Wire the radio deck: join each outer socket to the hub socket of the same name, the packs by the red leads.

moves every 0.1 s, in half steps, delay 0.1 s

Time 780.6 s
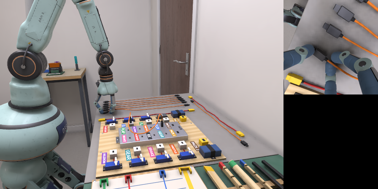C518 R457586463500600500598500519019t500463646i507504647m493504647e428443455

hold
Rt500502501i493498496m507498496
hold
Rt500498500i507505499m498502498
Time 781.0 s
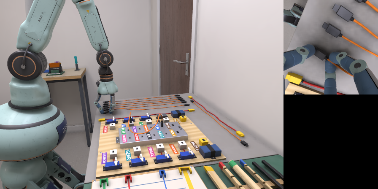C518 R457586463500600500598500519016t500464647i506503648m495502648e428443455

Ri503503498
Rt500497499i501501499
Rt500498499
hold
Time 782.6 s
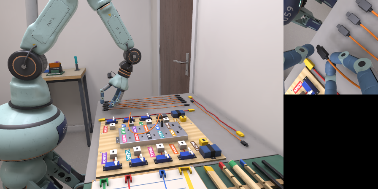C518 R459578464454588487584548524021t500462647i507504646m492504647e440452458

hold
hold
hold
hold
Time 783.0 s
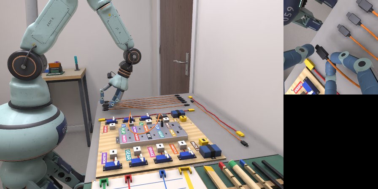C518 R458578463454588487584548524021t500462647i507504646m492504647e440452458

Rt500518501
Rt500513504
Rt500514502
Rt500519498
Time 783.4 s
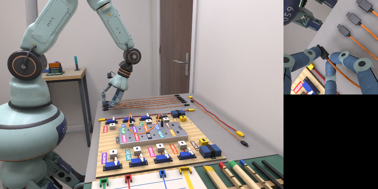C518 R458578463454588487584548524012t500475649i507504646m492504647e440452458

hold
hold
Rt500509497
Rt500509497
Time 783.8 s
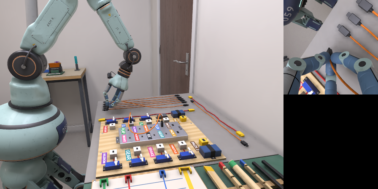C518 R458578463454588487584548524002t500491647i507505647m492505647e440452458

Rt500509497i499498500m501498499
Ri499497500m502497499
Rt500506496i499495500m502495498
Rt500505495i499493499m503495498
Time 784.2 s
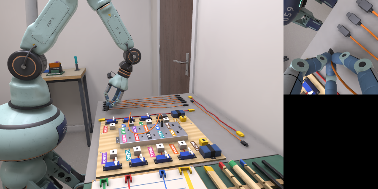C518 R458578463454588487584548524001t500493647i507506647m492505647e440452458

Rt500504494i499492498m504495497
Rt500505493m505496496
Rt500507493i499494497m506498496
R500498500t500510494i499496498m507502497
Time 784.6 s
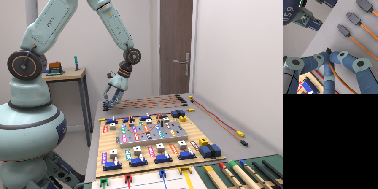C518 R458578463454588487584548524001t500489646i507502646m492501646e440452458

R503478493t500513496i499499499m507505498
R507450483501502498500t500515497i499500500m508507499
R513430468501504492500t500515498i499500501m508508500
R519420454501506487500
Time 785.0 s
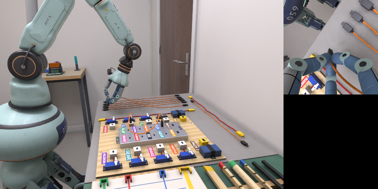C518 R460571461455588488585547523001t500494646i507507647m493506647e437449457

R525426439500508485500t500496500i499495499m500496499
R530438426499508482500i496492497m499492499
R534462415500510478500i494489494m499494499
R537482409501512477500i494494495m500497499
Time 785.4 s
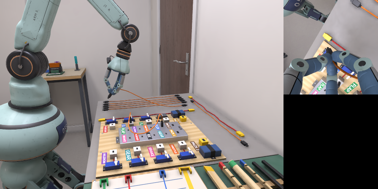C518 R465557449464593490591537519001t500495646i510505648m493507648e424440449

R537494407501512477500i497500498
R538500405503512477500i495504498
R536508405503512477500i494506499
R535518406503512477500i497503500
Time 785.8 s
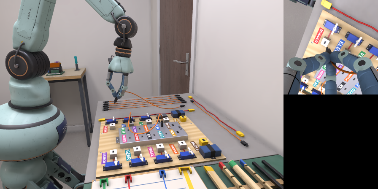C518 R474555426482598496598518510002t500491647i508503646m492505647e420438443

R534536415503510477500i499501500
R531556424502510479500t500501500i500499500
R523564442502508486500
R514560465499506491500t500502500
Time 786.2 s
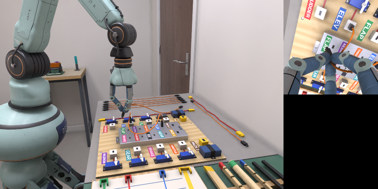C518 R482564409497600500600503502002t500492647i507505647m491505647e425441436

R506540485500502496500
hold
Rt500500499
hold
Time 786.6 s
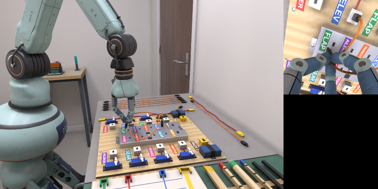C518 R483570406500600500600500501001t500493647i507505647m491505647e430445432

R500502500
hold
hold
hold
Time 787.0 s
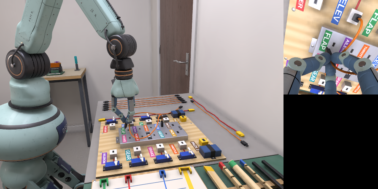C518 R483570406500600500600500501002t500492646i507505647m491505647e431445432

hold
hold
R510504513
R518510525
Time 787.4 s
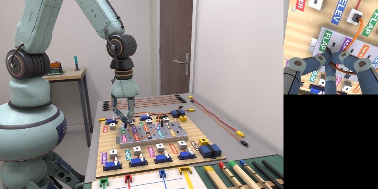C518 R483571406500600500600500500002t500492646i507504647m491505647e431445432

R517512517
R507510503
R501508496
R500508496
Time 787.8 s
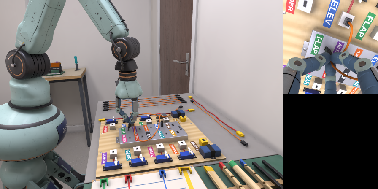C518 R486573409500600500600500501002t500492646i507504647m491505647e433446432

R501508496
R501508496
Rt500500501
hold
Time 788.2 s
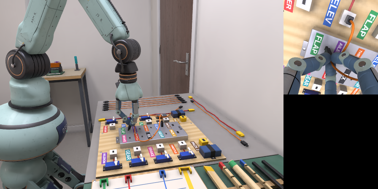C518 R486574408500600500600500501001t500492646i507505647m492505647e434447432

hold
R500504500t500500501
R498504499
R491502501500502500500t500499501
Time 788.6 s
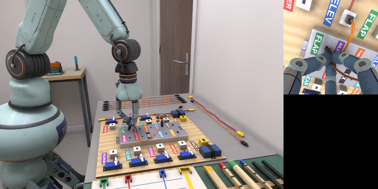C518 R487574408500600500600500501001t500493647i507505647m492505647e434447432

R486500503500504500500t500498501
R486502503500504500500t500497500
R488504502500506500500t500496500
R492506499500520500500t500498499i500498500
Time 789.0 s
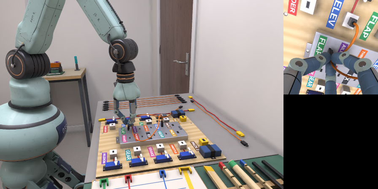C518 R484574408500600500600500498002t500491647i507505646m492505647e433446432

R496506499500530500500t500501499m503499499
R498508499500508500500i499498501m504499499
R501508498500474500500t500502500m505499499
R502508501499456502500i497500500m506500498
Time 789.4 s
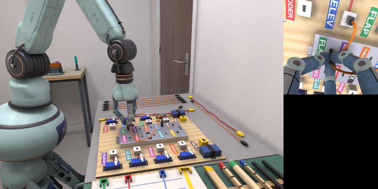C518 R484574408501600500600499490002t500490647i508503647m492503647e433446432

R502510501499460502500i497501500m506501498
R500514500500488500500i496502499m507502497
R498516499500518500500i496502499
R496518499499522502500i496502499m508502496
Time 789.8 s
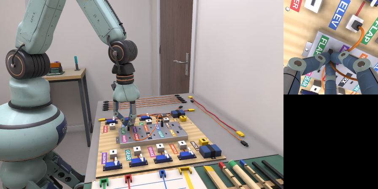C518 R484575408501600500600499507001t500491647i508504647m493504647e433446432

R498522499499514502500i495503499m508501496
R498524499i494503499
R496526499t500501500i493503499m508500497
R496522499
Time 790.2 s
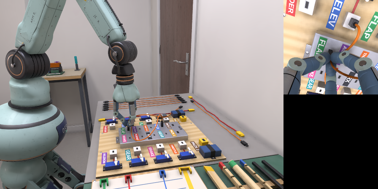C518 R484576408501600500600499498001t500491647i508503646m493505646e434447432

R498516499
R498506499
R497496501
R498486499i499500500m500498500
R500478500500500500500i498498500m500495500
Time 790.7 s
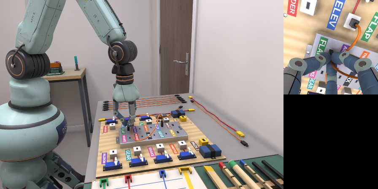C518 R484575408500600500600500498002t500492647i507505647m493506647e433446432

R500474500i499498500m500496500
R500478500i499499499m501499499
hold
R500496500
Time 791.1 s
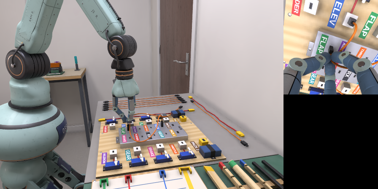C518 R484571408500600500600500498002t500492647i508505648m492504648e430445433

hold
Rm501500500
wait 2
Rt500495499i508504499m497502499
Ri509505499
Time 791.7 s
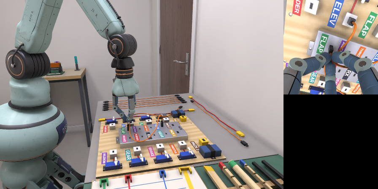C518 R484570408500600500600500498003t500492647i509505647m491504647e430444433

Rt500495500i509506499
Ri511506499
Ri512507500
Ri514508500
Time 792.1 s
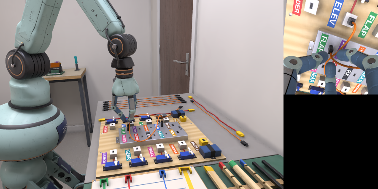C518 R484570408500600500600500498015t500487647i518510646m489506646e430444433

Ri511506501
hold
hold
Ri501501500
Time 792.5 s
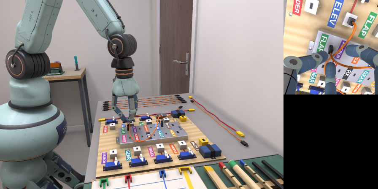C518 R484570408500600500600500498026t500486647i531518646m488506646e430444433

hold
hold
R502468501
R507438505
R526434528
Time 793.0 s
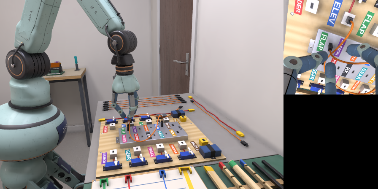C518 R484565408500600500600500498027t500486647i532519647m488506646e428443434

R550446552502502501500
R569466569502504501500
R578484574
R578496579501502498500
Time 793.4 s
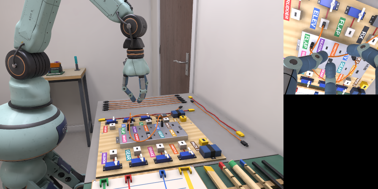C518 R495555420500600500600500496027t500486647i532519647m488506646e427442438

R577502581501504498500
R578508579503504499500
R577514576
R575522576503502497500
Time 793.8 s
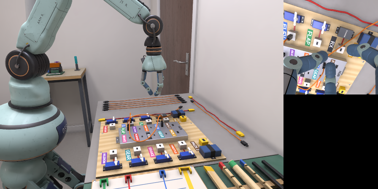C518 R512556438500600501600500494027t500486647i532519647m488506646e437448443

R574526577501504496500
R574532577501504498500
R573538575503502499500
R571546570503502499500
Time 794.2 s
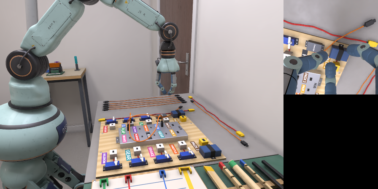C518 R528562455500600501600500491027t500486647i532519647m488506646e449458449

R564554565501502496500
R549558550501502496500
R532554532
R514532512
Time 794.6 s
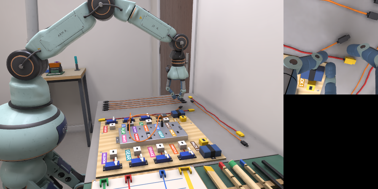C518 R540573467501600502599499490027t500486647i532519647m488506646e461473455

R504510501
hold
R500500500
R500504500
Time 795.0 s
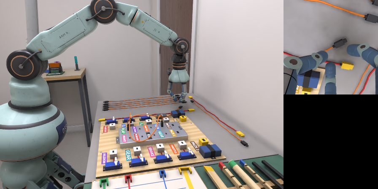C518 R541576468502600502599498490027t500486647i532519647m488506646e463477456

R502518501499502502500
R501534503497504503500
R501538503
R502532501497502501500
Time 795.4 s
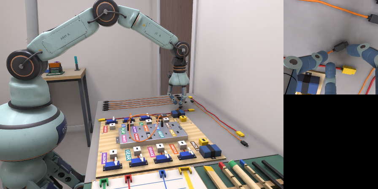C518 R542581469500600501599500488027t500486647i532519647m488506646e464479457

R500526500
R500522500
R500512500
hold
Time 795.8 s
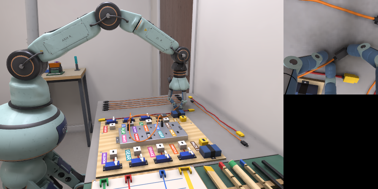C518 R542586469500600500599500488027t500486647i533519646m488506646e466483457

R498502499
hold
Rt500506500m505498500
Ri499499501
Rt500507499i499498501m504498500
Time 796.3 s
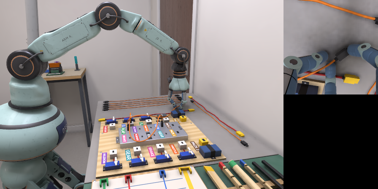C518 R542586469500600500599500488027t500487647i533519646m489506646e466483457

Rt500507499
Rt500502500i498497501
Rt500499500i498497500
hold
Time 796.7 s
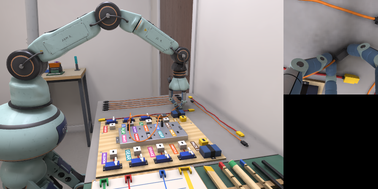C518 R542586469500600500599500488020t500493647i533519647m492505647e466483457

Ri498497499
Ri499498498
Ri499498498
Ri500500498
Ri502502500m501499500
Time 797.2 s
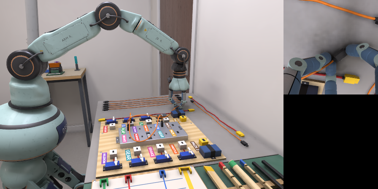C518 R542586469500600500599500488019t500492647i531517646m493505647e466483457

Rm501498500
Ri501502502m501497500
R500500500503500499500m501497499
R498488499507502494500m501496499
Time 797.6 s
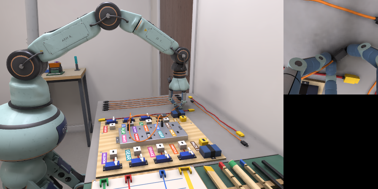C518 R542586469500600500599500488020t500492647i533519646m493504647e466483457

R497478497514504486500m501497499
R497474497521506480500m500499500
R495480496523508479500m500501500
R496482494524508477500
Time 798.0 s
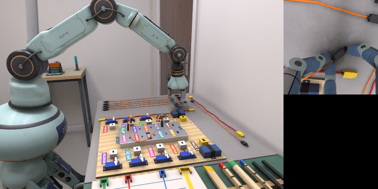C518 R542582469509599510599492485020t500491647i533519647m493503647e462476454

R496484494523508479500
R496486494522506483500
R498490495519504486500
R498492495517506485500
